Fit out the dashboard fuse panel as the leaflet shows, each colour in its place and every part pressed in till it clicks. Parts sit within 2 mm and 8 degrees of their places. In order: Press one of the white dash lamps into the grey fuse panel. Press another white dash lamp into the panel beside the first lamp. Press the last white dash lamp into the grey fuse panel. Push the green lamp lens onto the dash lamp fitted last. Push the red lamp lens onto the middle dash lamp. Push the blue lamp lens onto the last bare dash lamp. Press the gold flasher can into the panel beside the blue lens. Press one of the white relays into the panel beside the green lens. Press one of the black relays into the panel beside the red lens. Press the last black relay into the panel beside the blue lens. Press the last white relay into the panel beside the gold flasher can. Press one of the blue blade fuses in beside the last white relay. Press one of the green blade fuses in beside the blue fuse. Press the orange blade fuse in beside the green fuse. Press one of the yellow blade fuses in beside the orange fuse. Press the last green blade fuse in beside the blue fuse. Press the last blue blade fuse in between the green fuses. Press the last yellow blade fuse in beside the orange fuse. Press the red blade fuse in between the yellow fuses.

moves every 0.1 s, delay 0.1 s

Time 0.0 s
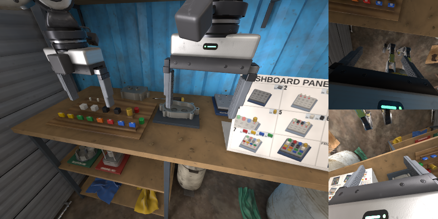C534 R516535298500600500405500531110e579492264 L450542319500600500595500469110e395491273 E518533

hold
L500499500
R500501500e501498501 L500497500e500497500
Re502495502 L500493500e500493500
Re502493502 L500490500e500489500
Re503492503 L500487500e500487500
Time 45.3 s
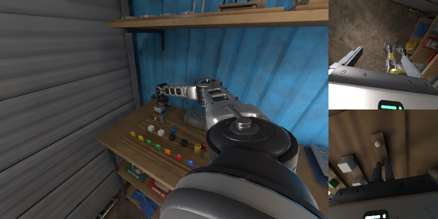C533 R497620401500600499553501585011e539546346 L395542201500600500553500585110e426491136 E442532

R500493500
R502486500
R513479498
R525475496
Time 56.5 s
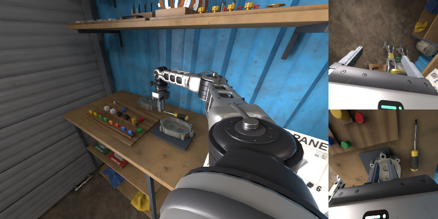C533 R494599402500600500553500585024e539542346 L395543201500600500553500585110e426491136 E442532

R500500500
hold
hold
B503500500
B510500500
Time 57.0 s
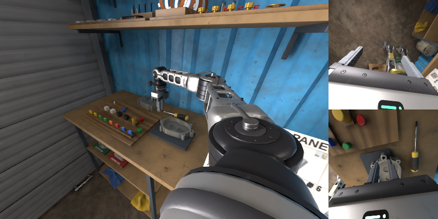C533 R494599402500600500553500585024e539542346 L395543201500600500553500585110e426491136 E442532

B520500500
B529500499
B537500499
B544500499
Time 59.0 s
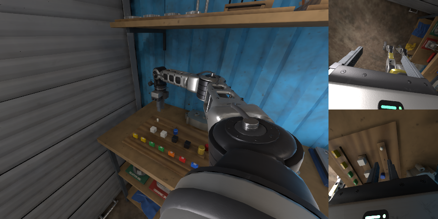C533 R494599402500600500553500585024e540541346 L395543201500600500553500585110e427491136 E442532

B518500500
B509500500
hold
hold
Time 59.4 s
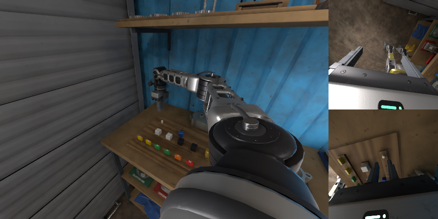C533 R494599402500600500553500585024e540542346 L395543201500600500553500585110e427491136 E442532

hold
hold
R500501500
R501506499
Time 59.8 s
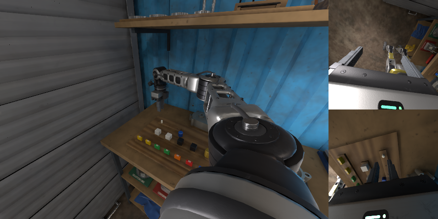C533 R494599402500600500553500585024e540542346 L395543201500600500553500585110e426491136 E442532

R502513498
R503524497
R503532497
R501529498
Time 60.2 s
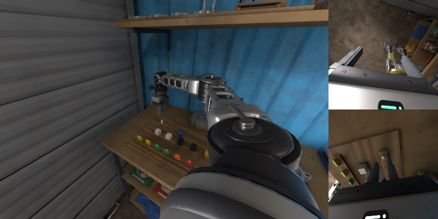C533 R495607401500600500553500585024e540543346 L395543201500600500553500585110e426491136 E442532

R500520499
R500511500
hold
R500501500
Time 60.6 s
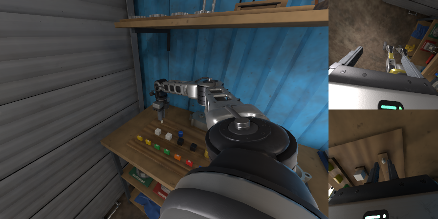C533 R495615401500600500553500585024e540546346 L395543201500600500553500585110e426491136 E442532

hold
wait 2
R500505500
R501510500
R501513500
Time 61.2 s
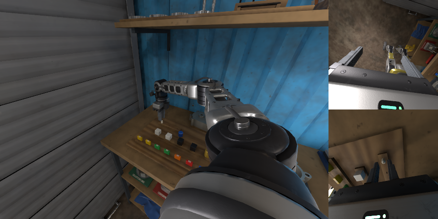C533 R495615401500600500553500585024e539546346 L395543201500600500553500585110e426491136 E442532

R500512500
R499508500
R500504500
hold
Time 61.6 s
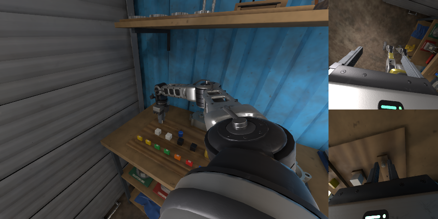C533 R495620401500600500553500585024e538548346 L395543201500600500553500585110e426491136 E442532

hold
R500500500500500500476
hold
hold
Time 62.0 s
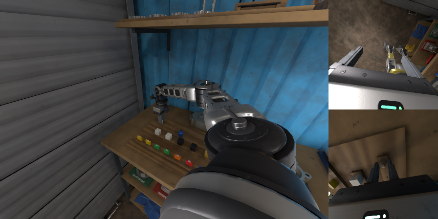C533 R496621401500600500553500585016e538548346 L395543201500600500553500585110e426491136 E442532

hold
R500499500
R500493500
R502486500
R513479497
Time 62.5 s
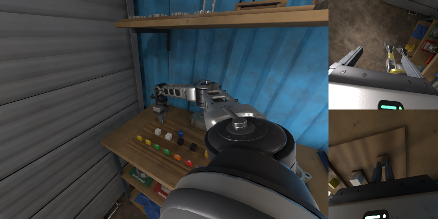C533 R496619401500600500553500585011e540547346 L395543201500600500553500585110e426491136 E442532

R526476495
R540478492
R548482490
R552486490
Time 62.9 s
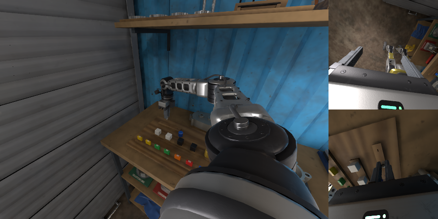C533 R509609398500600500553500585011e555540341 L395543201500600500553500585110e426491136 E442532

R553489489
R554491489
R554492490
R554493489e529488478
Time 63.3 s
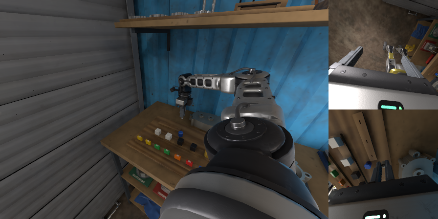C533 R529605394500600500553500585011e568534335 L395543201500600500553500585110e426491136 E442532

R554493489
R554494489
R555495489
R554495490500501500500
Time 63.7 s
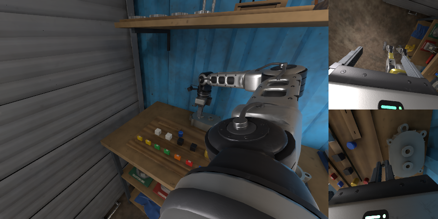C533 R553602389500600500553500585011e579529324 L395543201500600500553500585110e426491136 E442532

R554496490
R554496489e514498481
R552497490
R543498491
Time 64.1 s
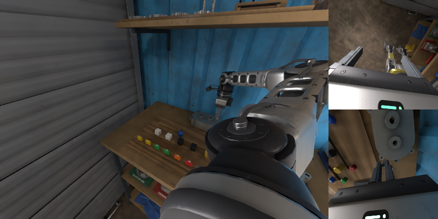C533 R577600384499600500554500584011e586526315 L395543201500600500553500585110e426491136 E442532

R532498494
R522499496
R515499497
R508499498500501499500
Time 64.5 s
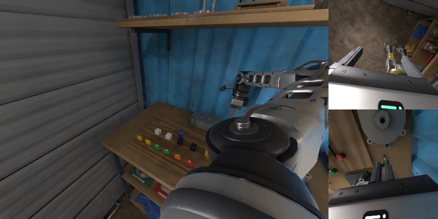C533 R592599381499600500554500584011e589526312 L395542201500600500553500585110e426491136 E442532

hold
hold
hold
B497500500
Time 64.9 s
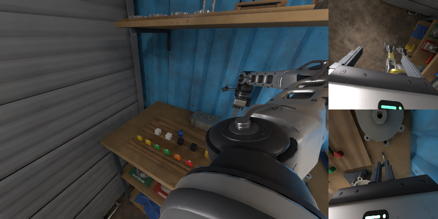C533 R594599381500600500554500584011e589525311 L395542201500600500553500585110e426491136 E442532

B491500500
B481500500
B471500500
B462500501
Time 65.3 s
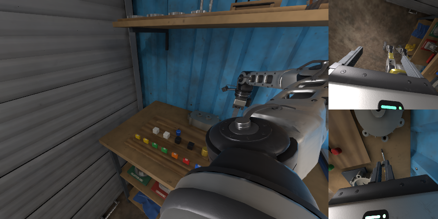C533 R594599381500600500554500584011e590525311 L395542201500600500553500585110e427491136 E442532

R501500500 B454500501
B447500500
B441500500
B437500501
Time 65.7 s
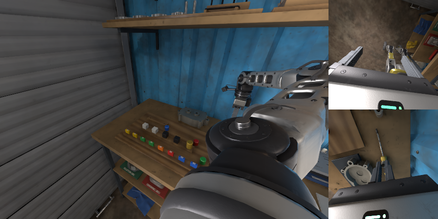C533 R594599381500600500554500584011e589525311 L395542201500600500553500585110e427491136 E442532

B434500501
B433500501
B433500501
B434500500
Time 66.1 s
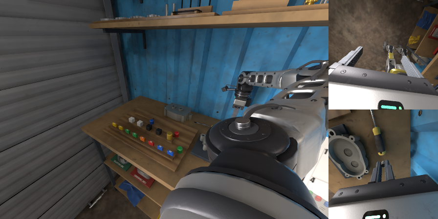C533 R594599381500600500554500584011e586525313 L395542201500600500553500585110e423491138 E442532

B436500500
B440500501
B446500501
B453500500
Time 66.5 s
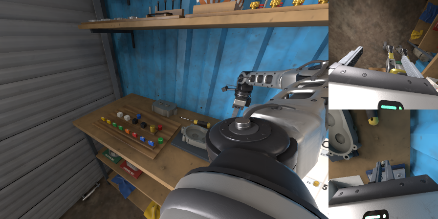C533 R594599381500600500554500584011e586525313 L395542201500600500553500585110e424491138 E442532

B461500500
B469500500
B478500500
B488500500
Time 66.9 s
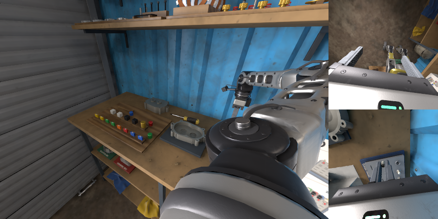C533 R594599381500600500554500584011e589525312 L395542201500600500553500585110e426491136 E442532

hold
hold
hold
hold
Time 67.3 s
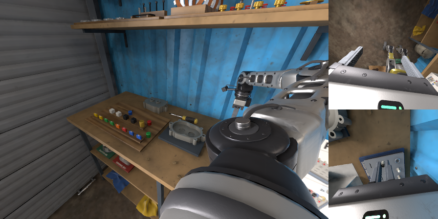C533 R594599381500600500554500584011e589525311 L395542201500600500553500585110e427491136 E442532

hold
R505501502
R510503504
R519505508
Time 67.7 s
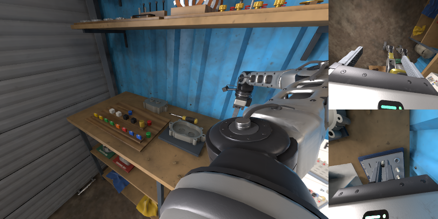C533 R595599382500600500554500584011e589526312 L395542201500600500553500585110e427491136 E442532

R526508511
R528512511500501500500
R526515510
R516515507
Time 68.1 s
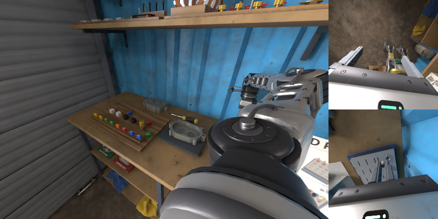C533 R607604386499600499555501583011e584533320 L395542201500600500553500585110e426491136 E442532

R505513503
R501508500
R500504500
R500502500
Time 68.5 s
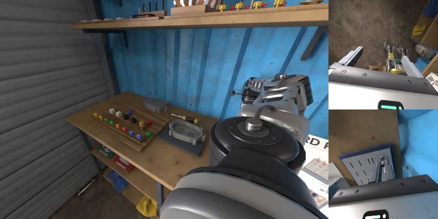C533 R609608387500600500555500583011e582535322 L395542201500600500553500585110e426491136 E442532

hold
hold
hold
R499506500
R499512500
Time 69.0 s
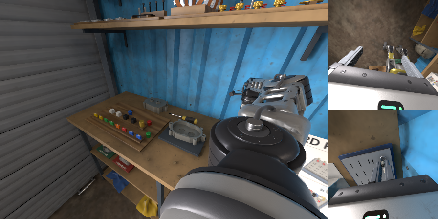C533 R609609387500600500555500583011e582536323 L395542201500600500553500585110e426491136 E442532

R499512501
R501509501
R500509500
R500510500
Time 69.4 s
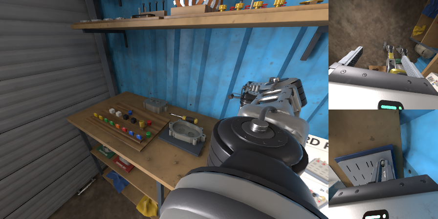C533 R609614387500600500555500583011e581539324 L395542201500600500553500585110e426491136 E442532

R500510500
R500509500
R500509500
hold
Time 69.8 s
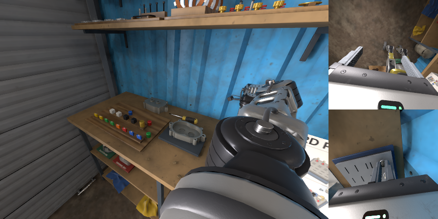C533 R609616388500600500555500583011e580540326 L395543201500600500553500585110e427491137 E442532

R500504500
R500499500
R500498500
hold
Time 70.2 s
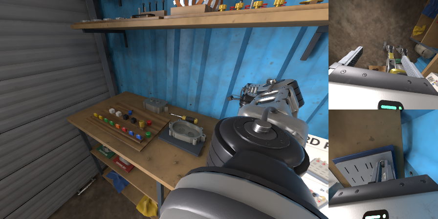C533 R608616387500600499555501583011e580539324 L395542201500600500553500585110e426491136 E442532

hold
hold
R500500500
hold
hold
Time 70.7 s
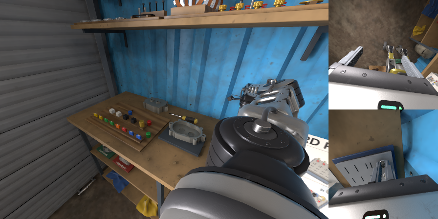C533 R609616387500600500555500583011e580539324 L395542201500600500553500585110e427491136 E442532

hold
R500500500500500500510
R500500500500500500508
R500499500
R500494500
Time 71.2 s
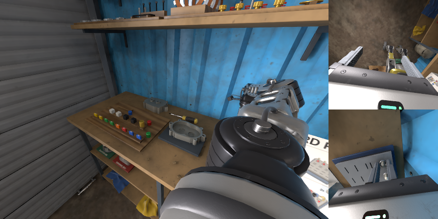C533 R609616387500600500555500583019e580539324 L395542201500600500553500585110e426491136 E442532

R499487500
R491482498
R480479496500500500514
R466481496
